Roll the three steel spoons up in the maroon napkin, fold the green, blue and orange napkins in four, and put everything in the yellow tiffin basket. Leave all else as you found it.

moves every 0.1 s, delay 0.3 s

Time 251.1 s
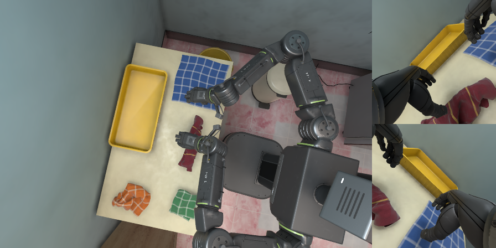C585 R510724293500600500401500517055t513505604i518573605m503573605r489574602l477576591e594682336 L501724254500600500596500473056t512495604i517427605m503426605r490426602l476425592e518654176

B503446500
B503451500
L500500498 B503458500
B503466500
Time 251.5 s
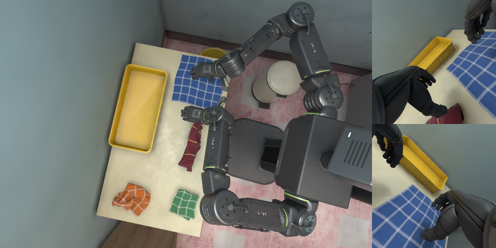C585 R516724322500600500401500517055t513505604i518573605m503573605r489574602l477576591e599682361 L507724283500600500596500472056t512495604i517427605m503426605r490426602l476425592e524654202

B502474500
B501482500
B500491500
hold
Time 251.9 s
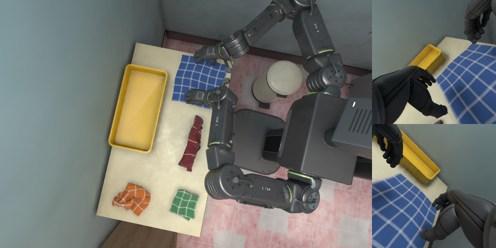C585 R519724339500600500401500517055t513505604i518573605m503573605r489574602l477576591e602682379 L510724300500600500596500472056t512495604i517427605m503426605r490426602l476425592e527654219

hold
hold
hold
hold
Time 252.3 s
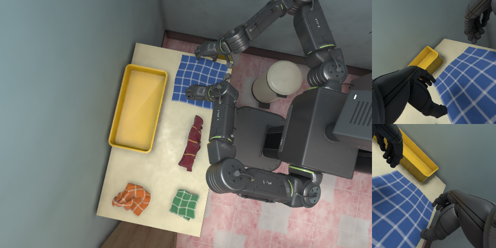C585 R520724342500600500401500517055t513505604i518573605m503573605r489574602l477576591e603682384 L511724303500600500596500472056t512495604i517427605m503426605r490426602l476425592e528654224

hold
hold
R500503499 L500503499
R500507499 L500507499
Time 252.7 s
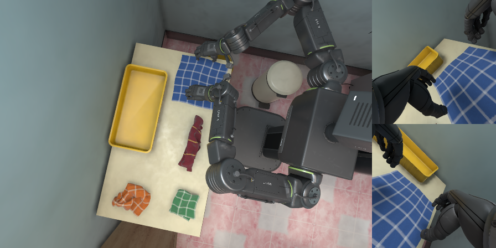C585 R520724342500600500401500517055t513505604i518573605m503573605r489574602l477576591e604682384 L511724303500600500596500472056t512495604i517427605m503426605r490426602l476425592e528654224

R500513500 L500513500
R500516499 L500517499
R500519499 L500519499
R500520499 L500520499
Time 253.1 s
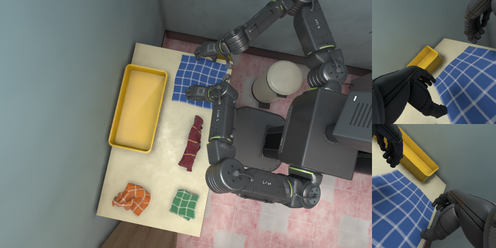C585 R520726342500600500401500517055t513505604i518573605m503573605r489574602l477576591e604682384 L511725303500600500596500472056t512495604i517427605m503426605r490426602l476425592e528654225

R500520499 L500520499
R500520499 L500520500
R500520500 L500521500e498512507
R500521500 L500521500e499510507
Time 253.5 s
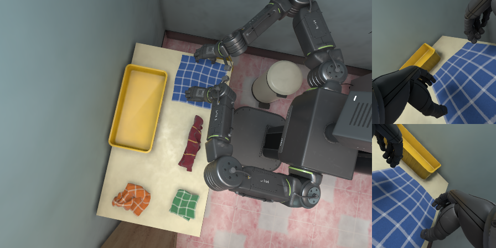C585 R519732342500600500401500517055t513505604i518573605m503573605r489574602l477576591e604685384 L510732303500600500596500472056t512495604i517427605m503426605r490426602l476425592e527658226

R500521500 L500521499
R501520499 L500520499
R501518499 L500518499
R501516498 L501516499
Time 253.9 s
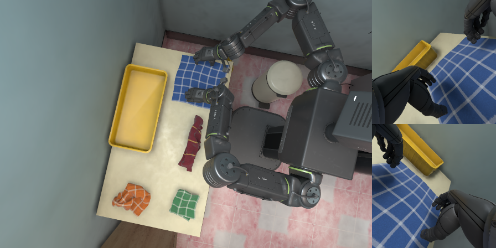C585 R519739342500600500401500517055t513505604i518573605m503573605r489574602l477576591e603687383 L510739303500600500596500472056t512495604i517427605m503426605r490426602l476425592e526661228

R501513499 L501513499
R501509499 L501509499
R501505499
hold
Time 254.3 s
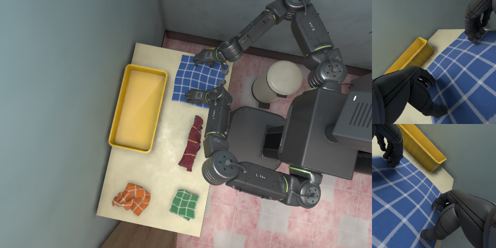C585 R519745342500600500401500517055t513505604i518573605m503573605r489574602l477576591e603690383 L510745303500600500596500472056t512495604i517427605m503426605r490426602l476425592e526665229

L500502499500499500500
Li501500500m500500501
hold
Ri500501500m500501501 Li501499500
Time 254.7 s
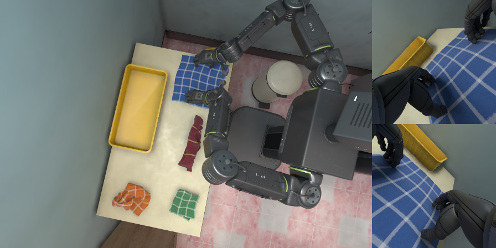C585 R519746342499600500401499517055t512505604i518573605m503573605r489574602l477576591e603691383 L510746303500600500596501472056t512495604i517427605m503426605r490426602l476425592e525667229

Rt500506500i500495500m500495500r500495500l500495500 Lt501494500i500505500m500505500r500505500l500505500
hold
Rl499496500
Rt501507500i500497500m500499500r500495500l499496500 Lt500493500i500503500m500501500r500505500l500504500
Rt501519498i499491499m500496500l500496500 Lt501481498i499509499m500504500r500505500l500504500
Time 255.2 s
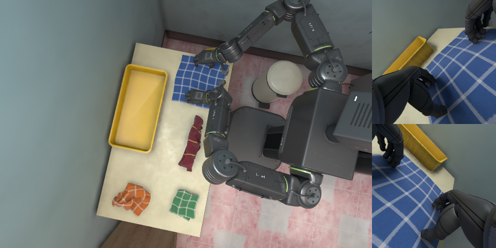C585 R519746342499600500401499517053t512506604i518571605m503572605r489571602l477572592e603691383 L510746303499600500596501473053t512494604i518429605m503428605r490429602l477428592e526667230

Rt502529494i499485498m500493499r500496500l500496500 Lt502471494i499515498m500507499l500504500
Rt502523495m500493499r500496500l500496500 Lt502476495m500508499r500504500l500504500
Rt501509498m500493500r500493500l500493500 Lt501490498i500508499m500507500r500507500l500507500
Rt500497502i500497500r500492500l500492500 Lt499521504i500489501m500495501r500496500l500496500
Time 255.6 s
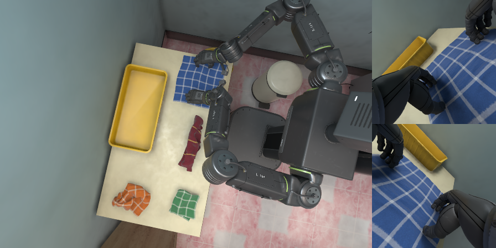C585 R519746342500600500401500517036t513518604i517564605m503567605r489566602l477567592e603691383 L510746303499600500596501473036t513483604i518436605m503432605r490435602l477433592e526667230

Rt499493503i500500501r500493500l500493500 L502501498i501485502m500492502
Rt499493503m500499501r500495500l500495500 Li501483502m500490502
Rt499494502 Lt499511501i500489500
Ri500501501r500498500 Lt499508501m500495501l500499500
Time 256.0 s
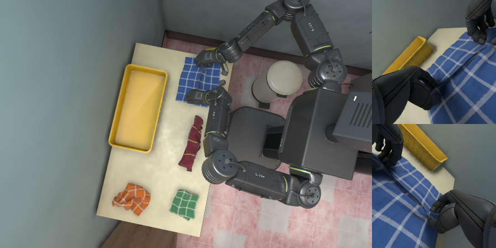C585 R519746342499600500401499517013t514531601i517555604m503559604r489558602l477559592e603691383 L510746303499600500596501473025t514476603i517440604m504437604r490436602l477435592e526667230

R500500499500500500500i500500501m500499501r500498500l500499500 L500500499500500500500i500498500m499497501
Rl500499500 Lt500505500i500505500
Rt500499500m500499500l500498500 Lt500504500i500506500
Rm500499500r500499500 Li500505500m500498500
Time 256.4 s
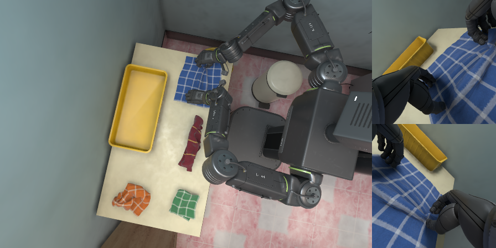C585 R519746342499600500401499517018t513526603i517555604m503559604r489554602l476556592e603691383 L510746303499600500596501473046t513488604i518426605m504431605r490432602l477431592e526667230

Rt500501500i501500500m500499500r500499500 Lm500499500
Rt500499500i500501500 L500499499t500502500
Rt500499501 L501497499t500501500
R501501499 L502495499
R501502499 L504494498t500499500m500501500
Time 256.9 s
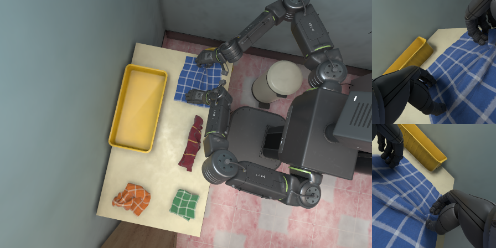C585 R519746342499600500401499517018t513525603i518554605m503557605r489552602l476553592e603691383 L510746303499600500596501473047t512491605i518432605m503430605r490432602l477430592e526667230

Rr500499500l500499500 L505496498t500498500m500502500
L505501498t500497500
R501503499 L504505498
L502507498
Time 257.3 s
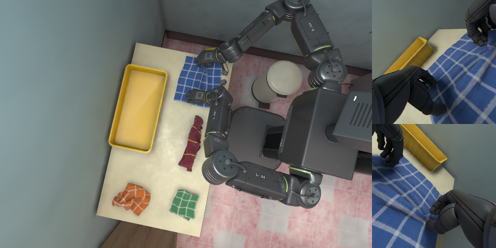C585 R519746342499600500401499517018t513525604i517555605m503557605r489552602l476553592e603691383 L511745303499600500596501473047t512491605i518432605m503430606r490432602l477430592e526666229

R501504499501500499500t500498500 L501507499
L500505499
hold
Rt500498501 Lm500501500
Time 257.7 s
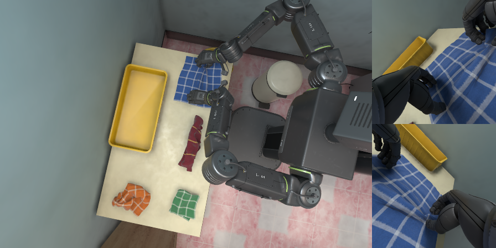C585 R519746342499600500401499517018t513526604i517555605m503557605r489551602l476552592e603691383 L512746303499600500596501473044t512489605i518432605m503432605r490432602l477430592e526666229

Lt501500500
hold
Lt501499500i500501500r500501500l500501500
Rt501506499i500496500m500498500 Lt500495500i500505500m500505500r500505500l500505500
Rt502516495i500491498m500495499
R500504500t503525489i500485495m500492497 Li500505500m500505500r500505500l500504500
Rt503522490i500487496m500492498r500498500l501498500 Li500505500m500505500r500505500l500505500
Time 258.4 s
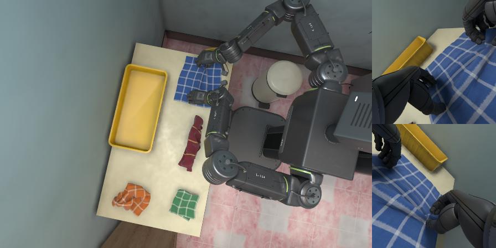C585 R519746342499600501401499517018t512526604i517555605m503557605r489551602l476552592e602691383 L512746303499600500596501473045t512490604i518432605m503432605r490432602l477430592e525667230

Rt502515493 Li500505500m500505500r500505500
Rt502514493i499489496r500498500l500497500 Lt501495500i500505500m500505500r500505500l500505500
Rt502515492i499487495m500497499r500497500l500497500 Lt501494500i500505500m500505500r500505500l500505500
Rm500496499r500497500 Li500505500m500505500r500505500l500505500
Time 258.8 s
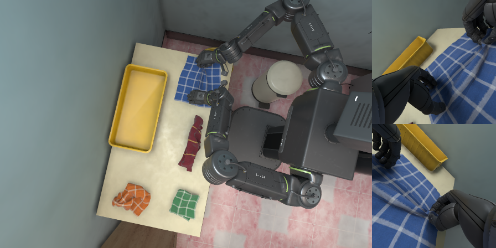C585 R519746342499600501401499517000t513539600i517549604m503549603r489550602l477552592e602691383 L512746303499600500596501473039t512489604i518437605m503438605r490439602l477436592e525667230

Rt503515492l500498500 Lt501494500i500505500m500505500r500505500l500505500
Ri500486495 Lt500494500i500505500m500505500r500505500l500505500
Rt503516492m501496499r500499500 Lt500494500i500506500m500505500r500505500l500505500
Rl500499500 Lt500493500i500506500m500505500r500505500l500506500
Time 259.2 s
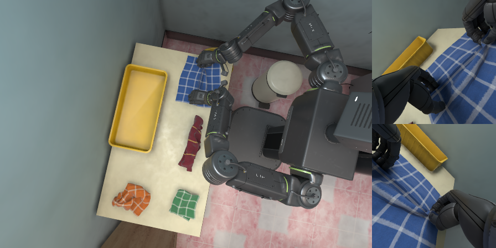C585 R519746342499600501401499517000t513539600i517549604m503548603r489547602l477548592e602691383 L512746303499600500596501473031t512487604i518442605m503444605r490445602l477443592e525667229

Rt503517491r500499500 Lt501493500i500506500m500505500r500505500l500506500
Ri499485494m500495498r500499500l500499500 Lt501492500i500506500m500505500r500505500l500506500
Rr500499500 Lt501492500i500506500m500505500r500506500l500506500
Lt501491500i500507500m500505500r500506500l500506500
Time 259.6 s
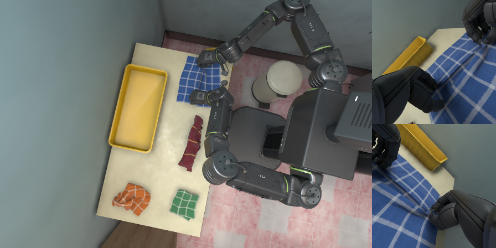C585 R519746342499600501401499517000t514539601i517549604m504547604r489545602l477547592e602691383 L512746303499600500596501473022t512484605i518447606m503450605r490451602l477449592e525667229

Rt503518491r500499500l500499500 Lt500491499i500507499m500505500r500506500l500505500
Lt500491499i500508498m500505500
Lt500494499i500503499m500501500
Ri501484494m501495498 Lt502484495i499507497m500503498
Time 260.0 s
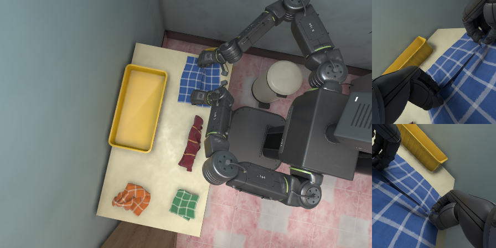C585 R519746342499600501401499517000t513539601i516549604m503547604r489544602l476546592e602691383 L512746303499600501596501473010t512478605i518454606m503456605r489458603l477457592e525667229

Lt503473489i498513494m501506496
Rt503518490 Lt504468485i498515492m501508495
Rm500494498r500499500l500499500 Lm501507496
Rt502518490
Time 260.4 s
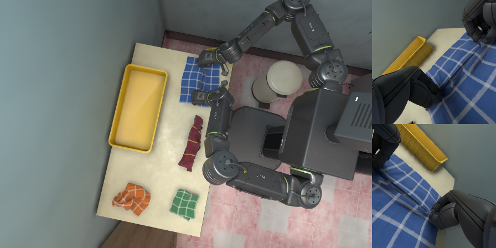C585 R519746342499600501401499517000t513540601i517549605m503547604r489544602l476545592e602691383 L512746303500600500596501473000t512473605i518461604m503460605r489462603l477460592e525667229

hold
Rt502519490i497484494r500499500
Lm499508496
Rl501499500
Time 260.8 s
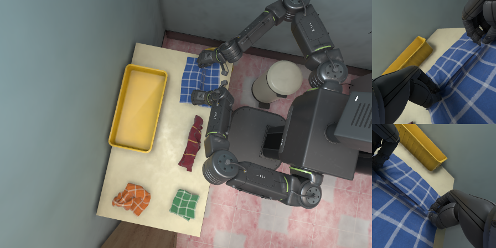C585 R519746342499600501401499517000t514540601i519548605m503545604r489543602l476545592e602691383 L512746303500600500596501473000t512471604i517460605m505460605r489462603l477460592e525667229

Rt504520490i501483493m501495498r500499500
Rt504520489m501494497
R501504501l500499500 L500503499
R501499501r500499500 L500499499500500499500
R502494500500500498500i501482492 L500493499
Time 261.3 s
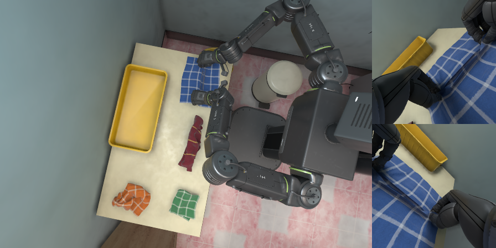C585 R519746342499600501401499517000t512540601i515548606m503545604r489542602l477544592e602691383 L512746303499600500596501473000t512471604i517459605m506460605r489462603l477460592e525667230

R503488500 L500488500500500498500
R503483499499500498500 L501483499
R504481498 L502481499499500499500e502488497
R503481498500500498500i495483493l500499500 L501481498499500498500e502489498
R503482498500500498500 L500482499e502489497
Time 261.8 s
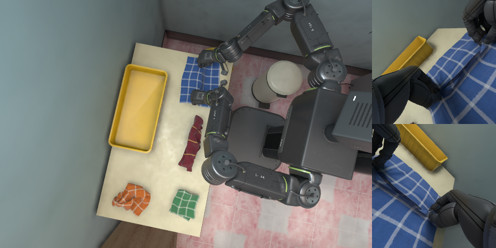C585 R519745342501600500401501517000t514541601i520548606m503545605r489541602l477543592e603690383 L512745303501600500596499473000t512471604i517459605m507460605r489462603l477460592e525666229

R502483499500500498500 L500484499500500498500e502490497
R502487498i498483492 L500488499e501494498
R502493499500500499500t504519489
R501497499i499482492m501493497 L501497499
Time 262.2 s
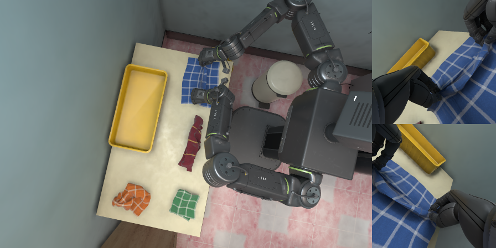C585 R520739342503600500401503517000t513541601i519547606m503545604r489541602l477542592e603688383 L512739303502600499596497473000t512471604i517459605m507460605r489462603l477460592e526662228

hold
hold
Rr500499500
hold
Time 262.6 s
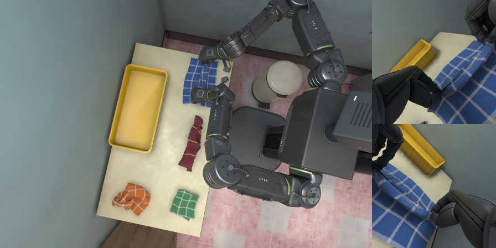C585 R521736342504600500401504517000t511542601i517548606m502546605r489541602l477542592e603687383 L512736303503600499596497473000t512471604i517459605m507460605r489462603l477460592e526660227

Rt503519489
R501501499 L501501499
R500503499 L501503499
R500506499500500501500 L501506499500500501500
R499509499 L500509499
R500511499 L500511499
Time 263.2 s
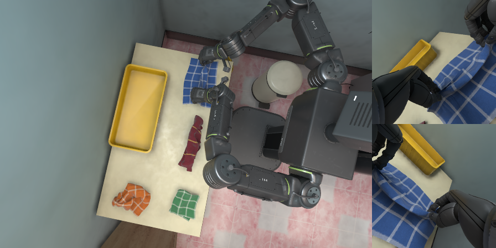C585 R520736342504600500401504517000t513542601i521547606m503545605r489540602l477542592e603687383 L512736303503600499596497473000t512471604i517459605m507460605r489462603l477460592e526661227

R499511500500501501500 L500511499501500501500
R499511499500500502500 L501512499501500502500
R499511499501500502500 L501512498
R500512499501500502500 L501512499
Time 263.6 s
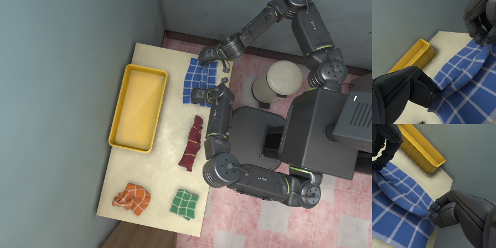C585 R520739342503600500401503517000t513542601i521547606m503545605r489540602l477542592e603688383 L512739303503600499596497473000t512471604i517459605m507460605r489462603l477460592e526662228

R500512499 L500511499500500501500
R499511499 L500511499
R499510499500500501500 L501510499501500502500
R499508500 L501509499
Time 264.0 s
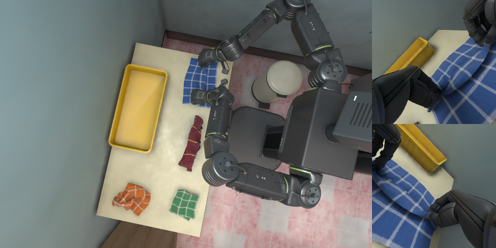C585 R520743342502600500401501517000t513542601i521547606m503545605r489540602l477542592e603689383 L512743303501600500596499473000t512471604i517459605m507460605r489462603l477460592e526665228

R500507500500500501500 L501506499
L500505499
hold
hold
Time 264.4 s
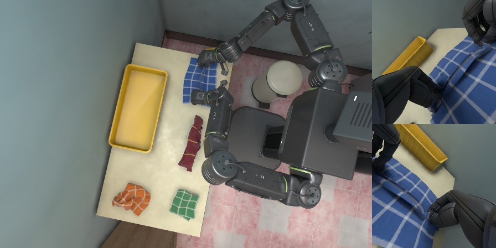C585 R519746342500600500401500517000t513542601i521547606m503545605r489540602l477542592e603691383 L512746303500600501596501473000t512471604i517459605m507460605r489462603l477460592e525667229

Lt504470486
Rt502513493i496487494m501497497r500504501l499503501 Lt503476490i499511495m497504498r499496501l498497501
Rt500492502i498503500m500511501r499516502l497514503 Lt501497498i500492501m497490501r498482502l496485503
Rt500468504i499522500m500526500r499529501l499530501 Lt501519501i501471502m499470502r499471501l498474501
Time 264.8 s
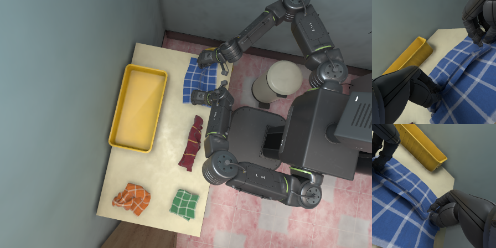C585 R519746342499600500401499517000t513542601i521547606m503545605r489540602l477542592e603691383 L512746303499600501596501473000t512471604i517459605m506460605r489462603l477460592e525667229

Rt501461504i499524500m500523501r500528500l501528498 Lt500527501i501470501m500469502r500471500l503470498
Rt501464500i498526500m501519500r501517498l502517497 Lt500530500i500470500m500472500r501483498l503479496
R500505500t501473497i497523497m501517498r501509498l502509497 Lt500523497i500473496m499478497r502491498l502490498
Rt501480497m501514498r501505499 Lt501518497i500482496m499483497r501494499l501494498
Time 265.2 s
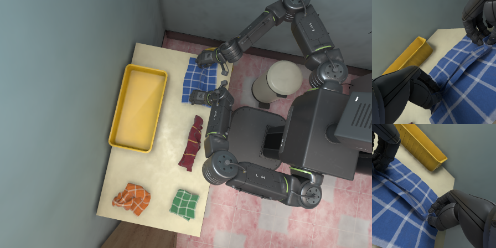C585 R519746342499600500401499517007t512533603i519550605m503555605r488555604l474557595e603691383 L512746303499600501596501473006t513472604i517455605m504452605r488446604l473445595e525667229

Rt501488498i499506499m500512499l501503499 Lt501514498i500497500
Rt500495499i501497501 Lt503509498i500505502l500497499
Rt499510502i501490502m500497502r500496500l500496501 Lt500493501i500510502m500503501r500504500l500503500
Rt499523503i501486502m500492502r500495500l500495501 Lt500479502i500513501m500509502
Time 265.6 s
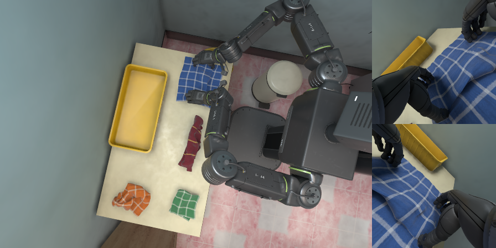C585 R519747342499600500401499517074t514494603i516582603m504578603r490575602l477576591e603691383 L511746303500600501596500473071t512502603i518417603m503419603r489426603l477425592e525668229

Rt500533500i500481500m500489501 Lt500468501i500519501m500512502
Rt501531498i500484499m500491500 Lt501466498i500517500m500511501
Rt501522497m500493500r500496500l500496500 L499504499t501476497i500510499m500507500r500503500l500503500
Ri500493500m500490500r500490500l500491500 Lt501488497i500507498m500509499r500508500l500509500
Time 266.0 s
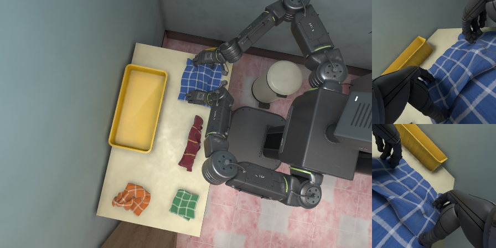C585 R519746342499600500401499517060t513501605i517573606m504575605r490572602l477573592e603691383 L512746303499600501596501473061t513499604i517427605m503422604r489428603l477427591e525667229

Rt500501500m499491500r500487500l500487500 Lt500499500i500506499m500509500r500513500l500513500
Rt500497501r500489500l500490500 Lt499504501i500503500
Rt499496501m500496500r500492500l500492500 Lt499505502r500508499l500507500
Rt499496501m500497501r500495500l500495500 Lt499506501i500500501
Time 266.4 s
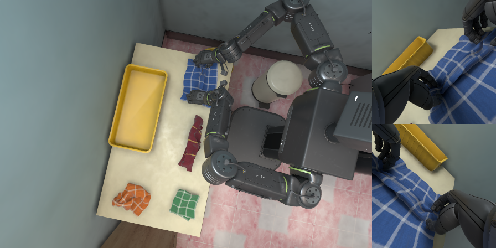C585 R519746342499600500401499517021t514527602i517558604m504564604r490564602l477566592e602691383 L511746303499600501596501473021t514471602i518441604m503433604r489434603l477433591e525667229

Rt499496501 Lt499506501m500502501r500503500l499503500
Rr500498500 Lr500502500
Rr500498500l500498500 Lt500505502
Lt500504501l500501500
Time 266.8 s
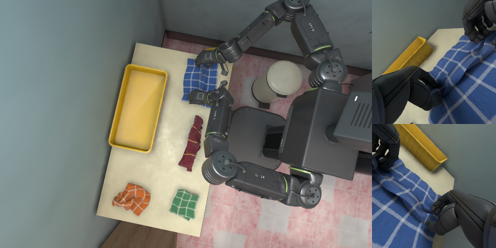C585 R519746342499600500401499517021t513524603i517558605m503558605r490554602l476555592e603691383 L512746303499600501596502473020t513474603i518443604m503438604r489444602l477442591e525667229

Rt500496501 Lr500501500
Ll500502500
Rm500499501r500499500 Lr500501500
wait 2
Rl501499500
Rt500497501i501499501
R502502500t500496501i501500501m500501501r500501500l500501500 L501502499t500504502i500499501m500500501r500499500l500499501e501498502
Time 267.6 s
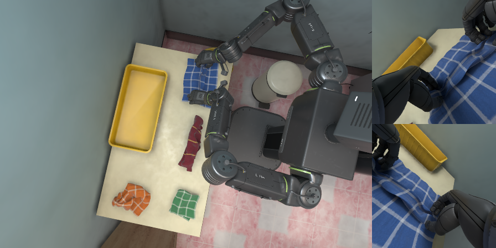C585 R519746342499600500401499517021t513523604i517556605m503556605r490551602l476553592e603691383 L512746303499600501596501473022t513477603i518443605m503440605r489447602l477445591e525667229

R502496500t500487502i501510502m500511502r499512502l499509501 L501497499t500513503i500489503m500491502r500489502l499489501
R502489499500499499500t500475501i500525501m500525501r499526502l498522500 L501490499499501499500t500525502i500475502m500480502r500476503l498479499
R503480498500495500500t500471499i500530499m500529500r500531500l499527496 L499481500500504500500t500530499i500471499m500474500r500472501l500472495
R504474497501489500500i500520498m500522499r501522499l499523494 L497475501500508500500t500522497i500478496m500480499r500480499l501482495
R508474496500484500500i500510497m500511498r501515497l501514495 L495474501500512500500i500490497m500489498r500486497l502490496
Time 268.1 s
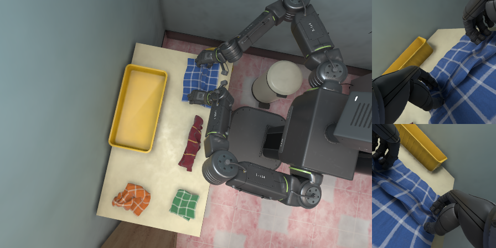C585 R519746342500600500401500517034t513515605i518562607m503562606r489558604l476558593e603691383 L512746303499600501596501473035t513483606i518437607m503435606r489440604l476439593e525666229

R509480496500480500500t500496499r500508498l501507497 L493479502500516500500i500496499r500492498l501495497
R509485497500479500500 L491484503500518500500
R509489497500478500500m500501500l501502499 L490488504500520500500e499495487
R509490496500478500500e510492503 L490490504500520500500e499496489
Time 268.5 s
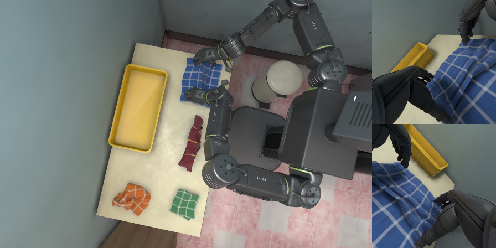C585 R520738341500600500400500505081t513491604i518588605m503589605r490587603l475586587e605688384 L511739303499600500593501464080t513510604i518411604m503411605r489413603l477416588e526663227

R509491495500478500500 L491491504500520500500
R509493494500478500500 L492492505501520500500
R508494493500478500500 L492494506501520500500
R507495492500478500500 L493495507501520500500
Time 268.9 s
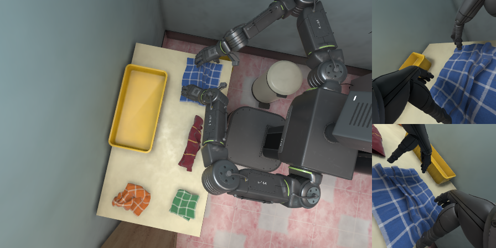C585 R523735341500600500402500480081t513489603i518589604m503590605r489590602l477588586e610686385 L507735305500600500583500445080t513510603i518411604m503410605r489410602l477414587e525661222

R507496490500478500500 L494496508500519500500
R506496489500478500500 L495497508500519500500
R506497488500478500500 L496497509500519500500
R505498487500477500500 L497498510501520500500
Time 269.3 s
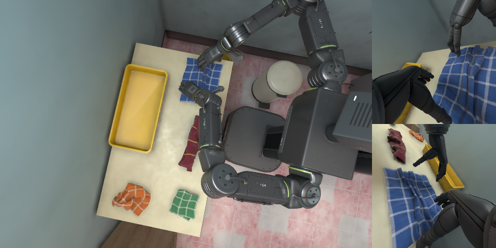C585 R526733339500600500410500457081t513489603i518589604m503590605r489590602l477588586e612685386 L505733307500600500569500427080t513510603i518411604m503410605r489410602l477414587e525661220

R504499486500477500500 L497498511501520500500e498511504
R504499486500478500500 L498499511501520500500
R503499485500478500500 L498499512501520500500
R503500484500478500500 L499500512500520500500
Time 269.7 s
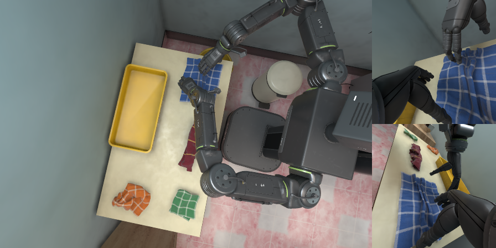C585 R527732335500600500424500435081t513489603i518589604m503590605r489590602l477588586e610685385 L503732311500600500551500414080t513510603i518411604m503410605r489410602l477414587e524663219

R503501483500478500500 L499501512500520500500
R503501482500478500500 L499502512500520501500
R502502483500478500500e480500494 L499503513501520501500
R502502483500478500500e479502493 L499504513501520501500
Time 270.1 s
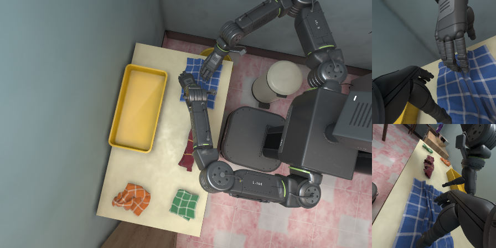C585 R528732331500600500442500419081t513489603i518589604m503590605r489590602l477588586e607686384 L502732315501600500531500405080t513510603i518411604m503410605r489410602l477414587e523668221

R502504483499478500500e480503493 L500505513501520500500
R503507483499478500500 L499508513501520500500
R503511484500479500500 L500512512501518500500
R502516487500484500500 L500517508500513500500
